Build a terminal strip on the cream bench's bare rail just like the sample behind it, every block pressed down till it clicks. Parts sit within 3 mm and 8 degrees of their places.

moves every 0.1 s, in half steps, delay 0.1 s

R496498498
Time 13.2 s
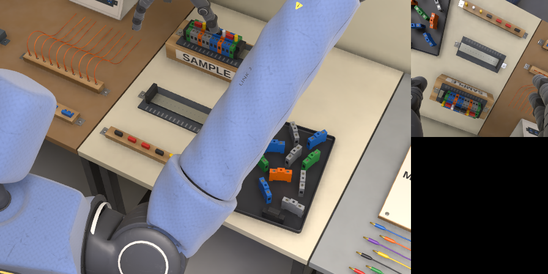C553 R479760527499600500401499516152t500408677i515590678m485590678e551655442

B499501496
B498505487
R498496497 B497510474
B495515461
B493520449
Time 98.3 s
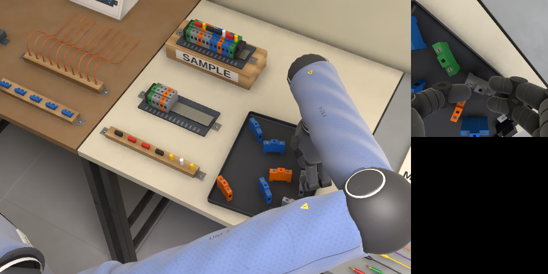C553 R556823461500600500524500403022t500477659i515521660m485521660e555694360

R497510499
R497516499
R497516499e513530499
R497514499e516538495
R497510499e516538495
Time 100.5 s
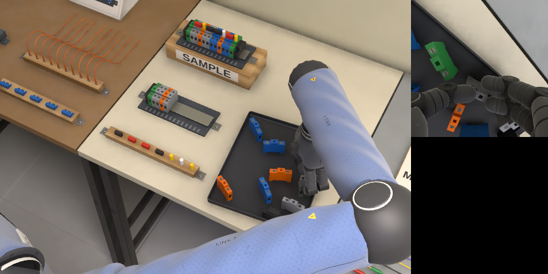C553 R556828461500600500524500403008t500484658i515510660m485519659e558701359

Rt500499500i500500499m500499500
Rt500501498i500500498m500496498
Rt500503497i500499498m500494498
Rm500495499
R497494499t500505498i500498499
R497490499
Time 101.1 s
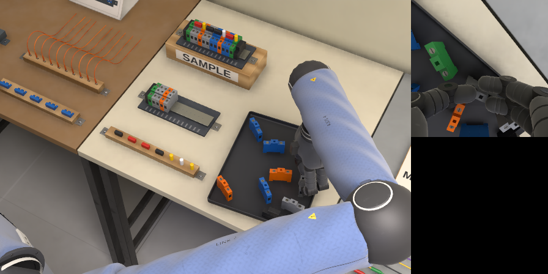C553 R556828461500600500524500403006t500485657i515507658m485519659e558701359

R497482499i500498500m500494498
R496470500m500493497
R494450502
R488436508t500505498i500499500
R471444521500504500500m500492497
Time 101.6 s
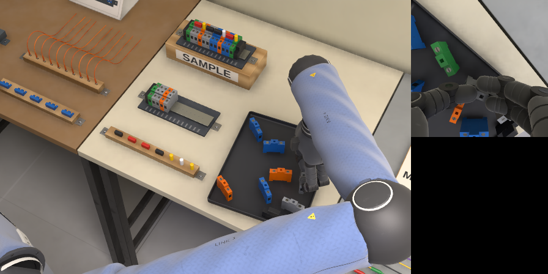C553 R556822461500600500524500403004t500486658i515505658m485519660e557698358

R449464540500506500500e485482540
R430486557497508499500e485490565
R417494570498510501500e483496580
R410498575498512501500
R409498573500512500500
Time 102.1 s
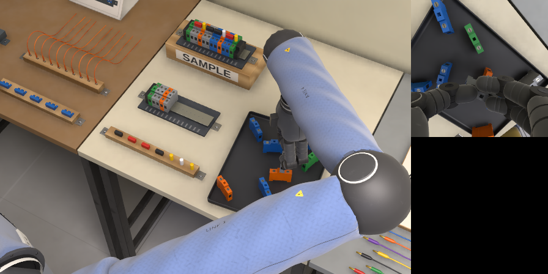C553 R545815470500600500519500402004t500486658i515505658m485519661e553693369

R409496573500512500500
R411496572500512500500e474504581
R409498573500512500500e469504584
R409498573500512500500e468508583
R409496573500510500500e465510582
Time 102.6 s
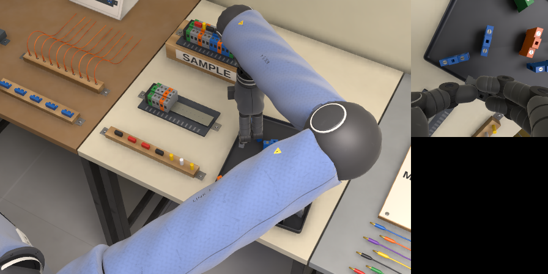C553 R519815491500600499507499400004t500486658i515504658m485519661e545693392

R409496573500510500500e460510585
R407498574500512500500e457512585
R411500572500512500500e452508581
R411500572501512502500e437486579
R411506572500510500500e430488580
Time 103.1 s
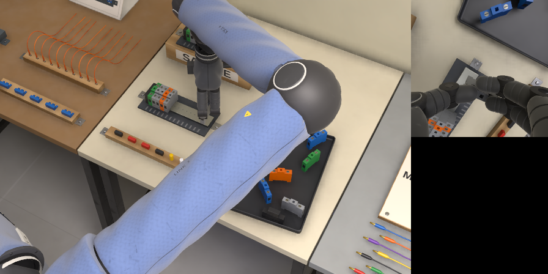C553 R496815510500600498497498400004t500486658i515504658m485519661e534695414

R421522563502510499500e446514575
R435540551502508499500e465538563
R463538531e483534540
R482526512501502502500
R494510502
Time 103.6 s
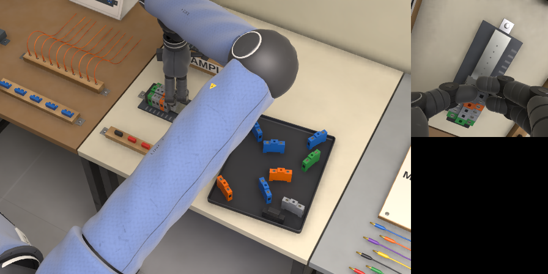C553 R478822525500600498489498401004t500486658i515504658m485519661e520697432

hold
hold
hold
hold
Ri500499500m500491496
R500498500
